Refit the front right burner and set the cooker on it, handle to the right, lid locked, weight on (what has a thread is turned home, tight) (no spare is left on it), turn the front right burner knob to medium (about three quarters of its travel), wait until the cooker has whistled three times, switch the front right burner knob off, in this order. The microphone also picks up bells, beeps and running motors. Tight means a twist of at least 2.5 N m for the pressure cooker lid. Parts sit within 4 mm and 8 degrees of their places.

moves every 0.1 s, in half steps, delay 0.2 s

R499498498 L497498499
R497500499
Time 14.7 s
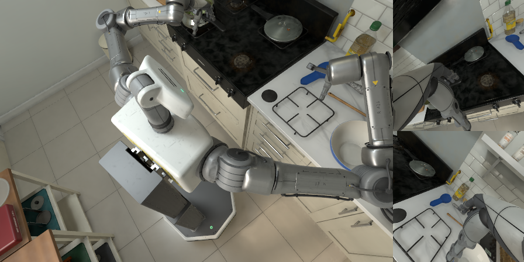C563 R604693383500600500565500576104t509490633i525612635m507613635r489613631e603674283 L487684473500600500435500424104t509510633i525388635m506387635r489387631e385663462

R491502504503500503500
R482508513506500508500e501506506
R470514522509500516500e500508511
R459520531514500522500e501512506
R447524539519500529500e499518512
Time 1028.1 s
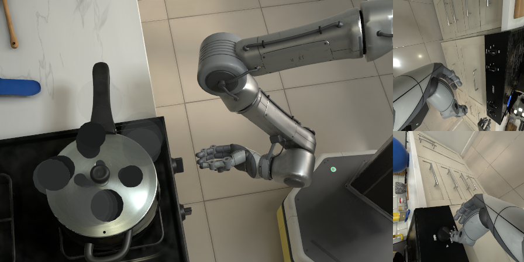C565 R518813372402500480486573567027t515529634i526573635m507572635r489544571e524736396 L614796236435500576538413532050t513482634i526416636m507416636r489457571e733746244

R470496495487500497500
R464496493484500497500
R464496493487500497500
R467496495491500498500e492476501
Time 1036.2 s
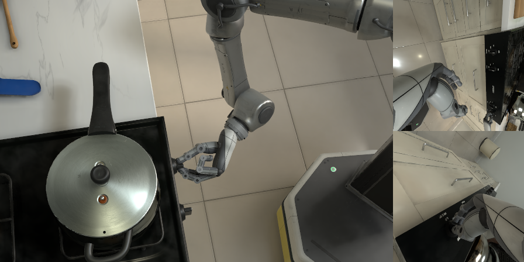C565 R505812369402500480519530406004t517541634i526560634m511562635r489546560e528726434 L614796236435500576538413532050t513482634i526416636m507416636r489457571e733746244

R502502501457500492500t499541477m494481490
R500502500462500492500t499541477m496480489
R502502501470500492500t499540477m497479488
R502502501483500496500t499540477m495480489
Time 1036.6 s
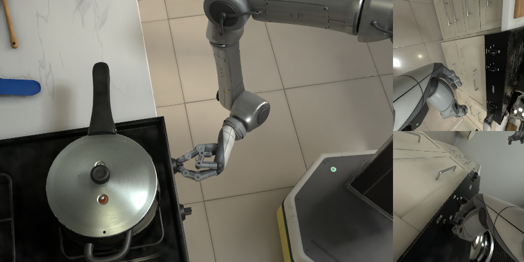C565 R505812369402500480520498402004t517541634i525560634m510562635r489546560e530733434 L614796236435500576538413532050t513482634i526416636m507416636r489457571e733746244

R502502501493500499500t499540477
Rt499540477
Rt499540477m495481490
Rt499540477
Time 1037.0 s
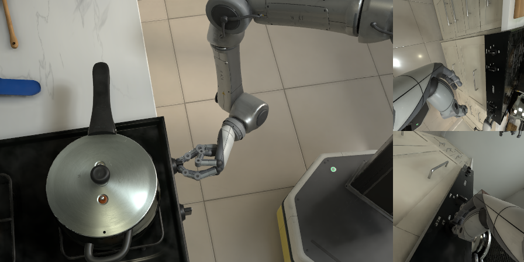C565 R505812369402500480520490403003t517541634i525560634m510562634r489546560e531735434 L614796236435500576538413532050t513482634i526416636m507416636r489457571e733746244

Rt499540477m497479488
Rt499540477m503476485
Rt499540477
Rt499531485i497487494m499483490
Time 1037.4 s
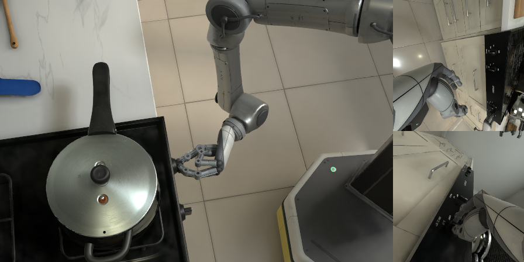C565 R505812369402500480520490403004t517542633i525561634m507562635r489546560e531735434 L614796236435500576538413532050t513482634i526416636m507416636r489457571e733746244

R503500500t499511496i499496498m499494497
R507498501t500499500i500501500m499500500
R529498506m498501500
R558498513i500501500m499501500
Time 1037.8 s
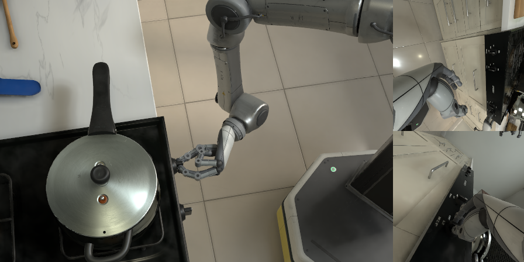C565 R505812369402500480520490403006t517539634i525561634m508563635r489546560e531735434 L614796236435500576538413532050t513482634i526416636m507416636r489457571e733746244

R578496517t500500499i500501500m499501500e510518506
R582496518t499495500i500504500m499504500r500499504e513522503
R584498516t499492501i500508501m500507501r500499506e516526506
R582500515t498490501i500511501m500510501r500499506e518530507
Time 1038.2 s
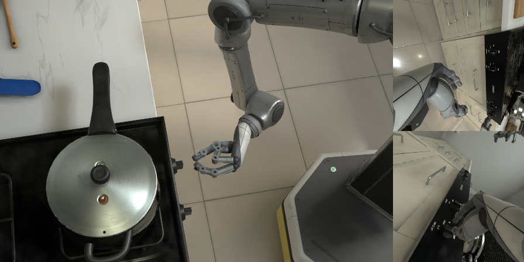C565 R520812372402500480520490403010t517538633i525563634m506565635r489546561e533738436 L614795236435500576538413532050t513482634i526416636m507416636r489457571e733746244

R574500516t498489500i500512500m501511500r500499506
R561498512t498489500i500512500m500511500r500499505
R535498509t498489500i500512500m500511500r500499504e515514510
Rt498490500i500509500m500509500e509506508
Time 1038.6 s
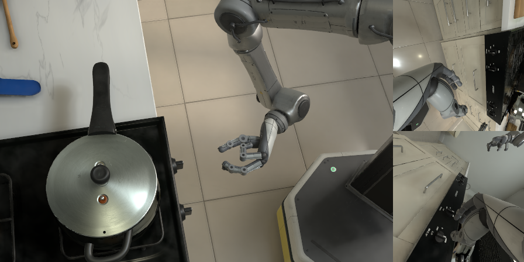C565 R535812375402500480520490403036t514525634i525578635m507578635r489544569e537744438 L614796236435500576538413532050t513482634i526416636m507416636r489457571e733746244

Rm500505500
Ri500501500m500501500
hold
hold
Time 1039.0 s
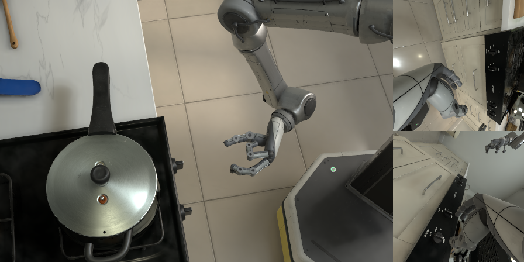C565 R536812376402500480520490403055t513516634i525587635m506587636r489544571e538744439 L614796236435500576538413532050t513482634i526416636m507416636r489457571e733746244

hold
hold
hold
hold
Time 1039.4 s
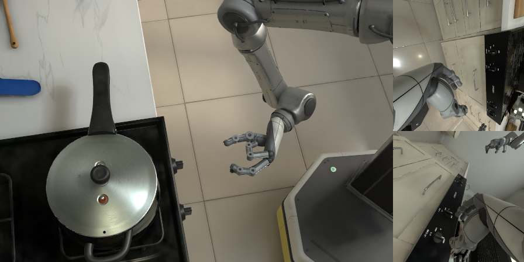C565 R536812376402500480520490403054t513516634i525586635m506586636r489544571e538744439 L614796236435500576538413532050t513482634i526416636m507416636r489457571e733746244

R503498500
hold
hold
hold
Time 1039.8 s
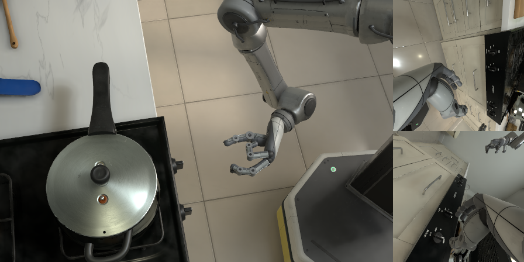C565 R537812376402500480520490403054t513516634i525586635m506586636r489544571e538744439 L614796236435500576538413532050t513482634i526416636m507416636r489457571e733746244

hold
hold
hold
hold
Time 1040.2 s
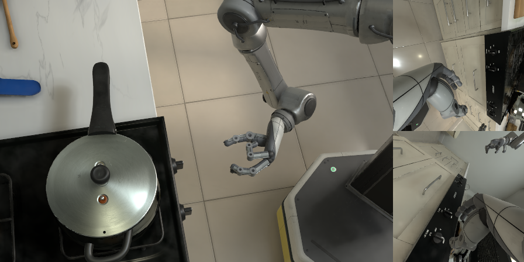C565 R537812376402500480520490403054t513516634i525586635m506586636r489544571e538744439 L614796236435500576538413532050t513482634i526416636m507416636r489457571e733746244

hold
hold
hold
hold
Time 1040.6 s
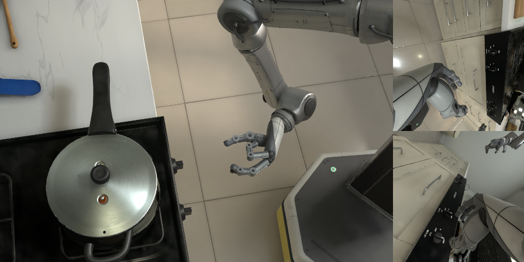C565 R537812376402500480520490403054t513516634i525586635m506586636r489544571e538745439 L614796236435500576538413532050t513482634i526416636m507416636r489457571e733746244

done
